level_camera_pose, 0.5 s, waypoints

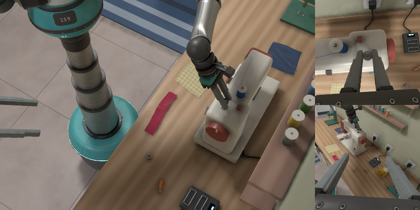R -337 940 476, 88 44 16, 22 -8 -97, 80. L 182 1200 660, 42 87 -26, -53 0 -85, 19. Camera 1514, -3 88 47, 100 3 0
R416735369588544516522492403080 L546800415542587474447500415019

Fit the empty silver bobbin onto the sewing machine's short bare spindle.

L546805415542587474447500415000
